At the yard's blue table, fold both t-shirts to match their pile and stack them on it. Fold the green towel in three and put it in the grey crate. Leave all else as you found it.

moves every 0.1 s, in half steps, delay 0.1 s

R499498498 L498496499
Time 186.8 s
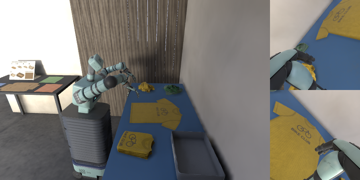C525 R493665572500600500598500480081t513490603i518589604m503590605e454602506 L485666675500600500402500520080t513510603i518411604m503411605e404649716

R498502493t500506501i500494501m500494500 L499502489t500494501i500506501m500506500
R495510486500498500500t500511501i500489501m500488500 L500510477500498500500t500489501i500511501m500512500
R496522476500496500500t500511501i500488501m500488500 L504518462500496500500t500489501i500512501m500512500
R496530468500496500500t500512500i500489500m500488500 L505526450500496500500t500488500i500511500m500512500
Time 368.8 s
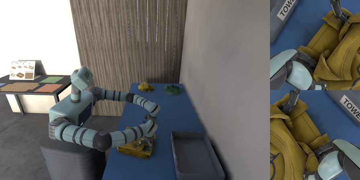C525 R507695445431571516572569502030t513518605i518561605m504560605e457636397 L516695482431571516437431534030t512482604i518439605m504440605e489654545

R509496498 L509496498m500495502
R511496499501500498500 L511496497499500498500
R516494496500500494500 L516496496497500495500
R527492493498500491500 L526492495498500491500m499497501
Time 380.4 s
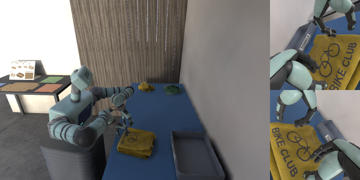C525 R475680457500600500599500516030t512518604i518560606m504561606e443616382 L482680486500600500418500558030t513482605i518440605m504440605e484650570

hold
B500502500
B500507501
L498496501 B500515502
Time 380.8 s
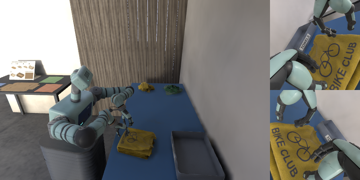C525 R475680458500600500599500516030t512518604i518560606m504561606e443616382 L482680487500600500418500558030t513482605i518440605m504440605e484650571

B500524503
R499498510 B500532504
B500539506
B500546507
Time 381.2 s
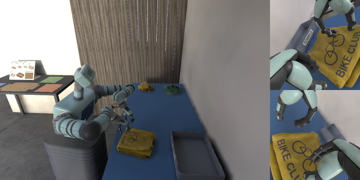C525 R478680470500600500599500517030t512518604i518560606m504561606e446616393 L485680499500600500418500557030t513482605i518440605m504440605e485650581

B500552507
B500557508
B500561509
B500565509
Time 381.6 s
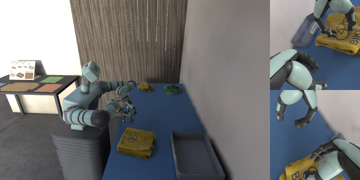C525 R484680496500600500598500519030t512518604i518560606m504561606e453616416 L490680525500600500416500555030t513482605i518440605m504440605e488650606

B500568509
B500569509
B500569510
B500569510
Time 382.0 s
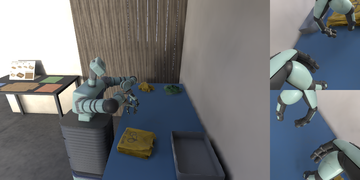C525 R490680529500600500598500522030t512518604i518560606m504561606e462616447 L496680558500600500415500552030t513482605i518440605m504440605e491650638

B500568509
B500565509
B500561509
B500557508
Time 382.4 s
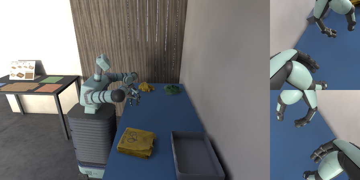C525 R496680561500600500597500525030t512518604i518560606m504561606e469616479 L500680591500600500413500550030t513482605i518440605m504440605e493650670

L497498495500500500500 B500552507
B500547506
L497496497 B500540506
B500533505
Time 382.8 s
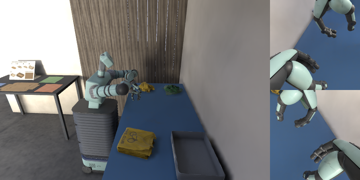C525 R499680583500600500596500527030t512518604i518560606m504561606e475616504 L503680613500600500412500548030t513482605i518440605m504440605e494650696

B500525503
B500517502
B500509501
hold
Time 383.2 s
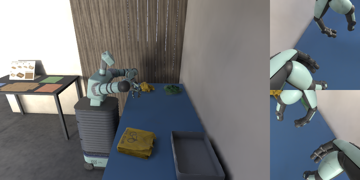C525 R500680597500600500596500528030t512518604i518560606m504561606e477616517 L504680626500600500412500547030t513482605i518440605m504440605e495650709

hold
hold
hold
hold
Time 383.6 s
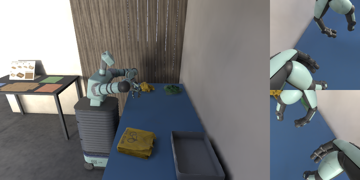C525 R500680596500600500596500528030t512518604i518560606m504561606e477616518 L504680626500600500412500547030t513482605i518440605m504440605e495650710

L509498519500498500500
L525496536500494500500
L538496552500492500500
L545498564500490500500
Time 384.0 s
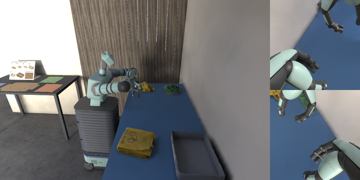C525 R500680596500600500596500528030t512518604i518560606m504561606e477616518 L508680631500600500411500545030t513482605i518440605m504440605e492650714

L547498571500490500500
L547498573501490498500
L545496570501490498500e457502542
L543496570500490500500e459500536
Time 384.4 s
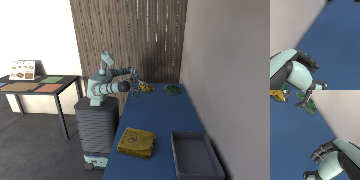C525 R500680596500600500596500528030t512518604i518560606m504561606e477616517 L517680645500600499408500539030t513482605i518440605m504440605e482650726

L543498572502488501500e462496531
L540498573502488499500
L538498573501490498500
L537502570501492498500
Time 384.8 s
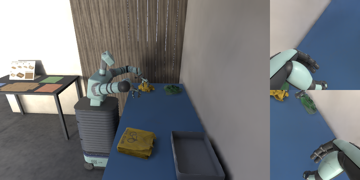C525 R500680596500600500596500528030t512518604i518560606m504561606e477616517 L529680663500600500405500530030t513482605i518440605m504440605e473648734

L536510572500492500500
L534518572500492500500
L532524571502492499500
L531528571502492499500
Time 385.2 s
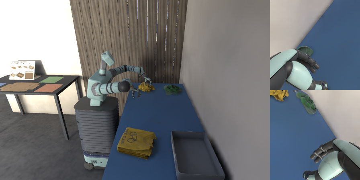C525 R500680596500600500596500528030t512518604i518560606m504561606e477616517 L537683679500600499403500525030t513482605i518440605m504440605e465647740

L522524556500494500500
L513514537500496500500
L506504516
hold
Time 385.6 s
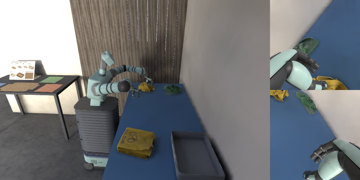C525 R500680597500600500596500528030t512518604i518560606m504561606e477616517 L542688690499600499402500521030t513482605i518440605m504440605e461648742

hold
hold
L498498499
hold
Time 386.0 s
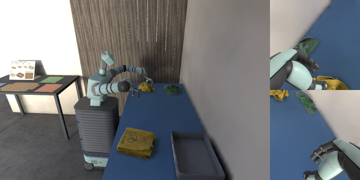C525 R500680596500600500596500528030t512518604i518560606m504561606e477616518 L542689690500600500402500521030t513482605i518440605m504440605e461648742

L499498502
L504498507
L508502510501500498500
L508506510
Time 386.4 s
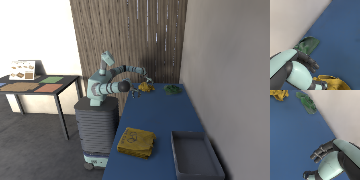C525 R500680596500600500596500528030t512518604i518560606m504561606e477616518 L543689692500600500402500521030t513482605i518440605m504440605e461648742

L504512507
L499518502
L498518499
L499514498
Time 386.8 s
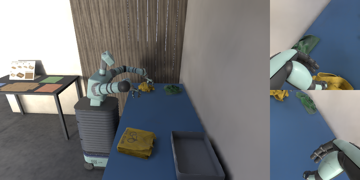C525 R500680597500600500596500528030t512518604i518560606m504561606e477616518 L544693693500600500402500521030t513482605i518440605m504440605e461650742

L499508498
L496502499
L496498499
hold
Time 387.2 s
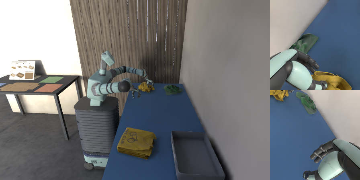C525 R500680596500600500596500528030t512518604i518560606m504561606e477616518 L544695693500600500402500521030t513482605i518440605m504440605e461651741

hold
hold
hold
L499494498
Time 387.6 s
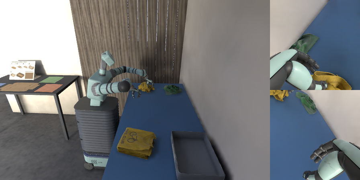C525 R500680596500600500596500528030t512518604i518560606m504561606e477616518 L544695693500600500402500521030t513482605i518440605m504440605e461651741

hold
hold
L496496499
hold
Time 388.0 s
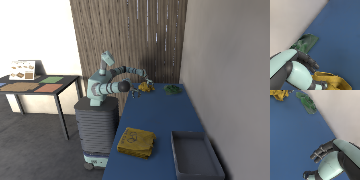C525 R500680596500600500596500528030t512518604i518560606m504561606e477616518 L545695693500600500402500521030t513482605i518440605m504440605e461651741

Lt499497500i500502500m500503500
Lt499494500i500505500m500505500
Lm500505500
Lt500495500i500505500m500505500
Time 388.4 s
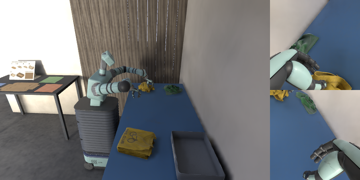C525 R500680596500600500596500528030t512518604i518560606m504561606e477616518 L544695693500600500402500521026t513480605i518441605m504442605e461651741

Lt500495500i500505500m500505500
Lt500496500i500505500m500505500
Lt500495500i500505500m500505500
Lt500495500i500505500m500506500
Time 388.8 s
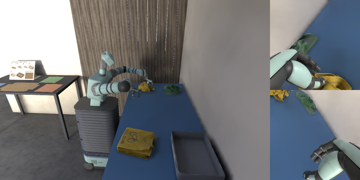C525 R500680596500600500596500528030t512518604i518560606m504561606e477616518 L544695693500600500402500521013t513474605i518448605m504448606e461651741

Lt500495500i500505500m500506500
Lt500495500i500505500m500506500
Lt500495500i500506500m500506500
Lt500494500i500506500m500506500
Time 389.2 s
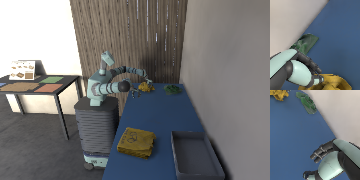C525 R500680596500600500596500528030t512518604i518560606m504561606e477616518 L544695693500600500402500521001t513468605i518454606m504455606e461651741

Lt500494500i500506499m500506500
Lt500493499i500507498m500505499
Lt501488497i499507498m500505498
Lt502475489i498514493m501510494
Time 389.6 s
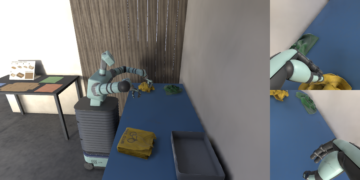C525 R500680596500600500596500528030t512518604i518560606m504561606e477616518 L544695693500600500402500521000t513467606i518460605m503458607e461651741

Lt505463480i497521488m501514491
Lt506460476i497523486m501516490
hold
hold
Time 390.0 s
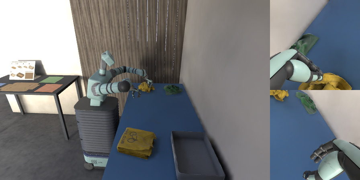C525 R500680596500600500596500528030t512518604i518560606m504561606e477616518 L544695693500600500402500521000t512464605i518462604m504458607e461651741

Lt507462477
hold
Lm502517490
hold
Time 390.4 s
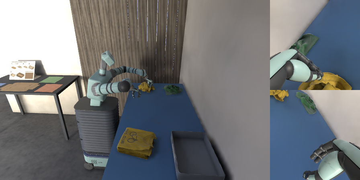C525 R500680596500600500596500528030t512518604i518560606m504561606e477616518 L544695693500600500402500521000t511462605i518463604m503457607e461651741

hold
hold
hold
hold
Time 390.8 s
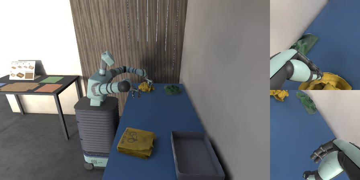C525 R500680596500600500596500528030t512518604i518560606m504561606e477616518 L544695693500600500402500521000t511462605i518463604m503457607e461651741

hold
hold
L498482493
L497464489
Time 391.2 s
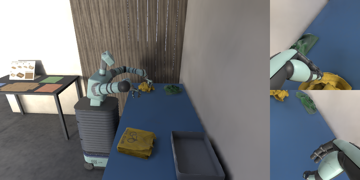C525 R500680597500600500596500528030t512518604i518560606m504561606e477616518 L544695693500600500402500521000t511462605i518463604m503457607e461651741

L495448486
L495438482
L495434480
L495434480
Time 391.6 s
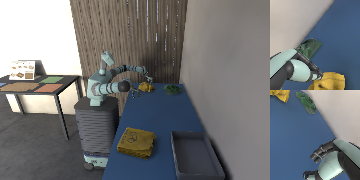C525 R500680596500600500596500528030t512518604i518560606m504561606e477616518 L544685690500600500402500521000t511462605i518463604m503457607e463647741

L495434480
L495436482
L495448486
L497464489
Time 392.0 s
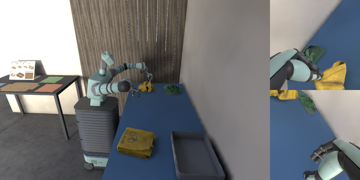C525 R500680596500600500596500528030t512518604i518560606m504561606e477616518 L543671686500600500402500521000t511462605i518463604m503457607e465642740

L496480493
L497492497
hold
hold
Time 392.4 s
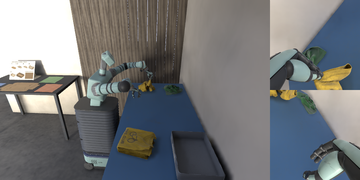C525 R500680596500600500596500528030t512518604i518560606m504561606e477616518 L543667685500600500402500521000t511462605i518463604m503457607e467640739

hold
hold
hold
hold
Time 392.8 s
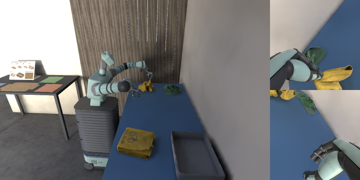C525 R500680596500600500596500528030t512518604i518560606m504561606e477616518 L543667685500600500402500521000t511462605i518463604m503457607e467640739

L498476499501498496500
L499454498500498494500
L499432496498500491500
L499418496499500489500
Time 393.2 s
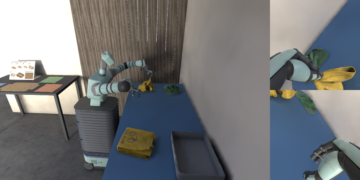C525 R500680597500600500596500528030t512518604i518560606m504561606e477616518 L543661685503600499402503520000t511462605i518463604m503457607e467638739

L500412494499500487500
L500412492497500487500
L498412491497500489500
L498414491499500489500
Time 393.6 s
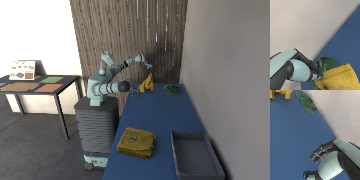C525 R500680596500600500596500528030t512518604i518560606m504561606e477616518 L544642684512599498403513520000t511462605i518463604m503457607e468633737

L499414489499502487500
L499414489497502487500
L499414489497500487500
L500414485498500485500e530484475
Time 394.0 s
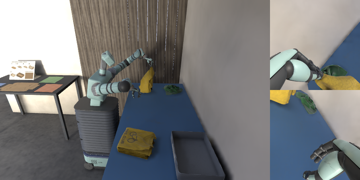C525 R500680596500600500596500528030t512518604i518560606m504561606e477616518 L545624682521598496404521520000t511462604i518463604m503457607e471627734

L499414481498500485500
L499416479498500485500
L499416475496500484500
L497416472496500484500
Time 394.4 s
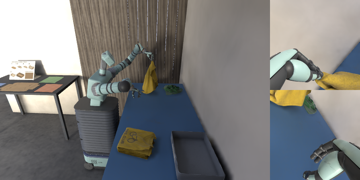C525 R500680596500600500596500528030t512518604i518560606m504561606e477616518 L546605678532595494407532520000t511462604i518463604m503457607e476622729

L496416470498500485500
L496416470498500485500
L494418467498500485500
L492420467498500483500
